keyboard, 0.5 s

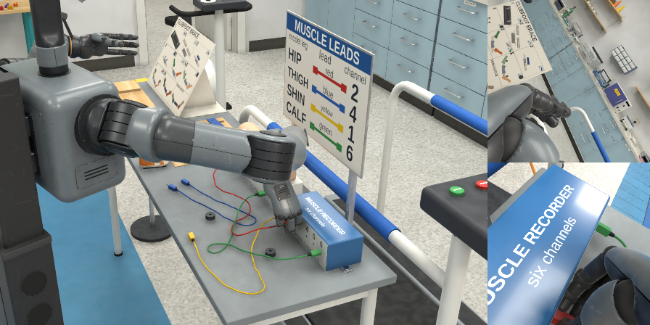R 119 891 1414, 2 91 41, 36 38 -85, 6, tips 16 36 123, 25 58 124, 6 58 124, -14 43 57. L -336 550 1832, 98 2 -19, -18 -21 -96, 96, tips 17 13 122, 29 -106 123, 6 -107 125, -18 -107 121. Base. Camera 941, 0 46 89, 100 0 0

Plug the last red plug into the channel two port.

R> a5 s2 x6
